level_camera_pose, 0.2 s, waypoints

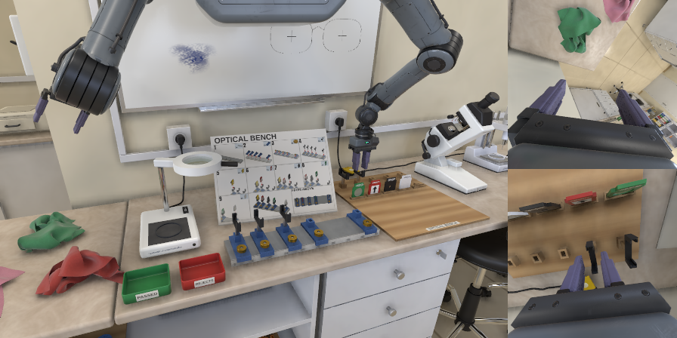R 420 471 1139, 0 100 0, -95 0 -30, 32. L -583 211 883, -56 82 -8, -65 -50 -58, 94. Base. Camera 562, -1 39 92, 100 2 0
R605618535500600500405500470032 L354553471444582492435450442094 B500500500

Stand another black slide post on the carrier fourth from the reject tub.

R605625535500600500405500470032
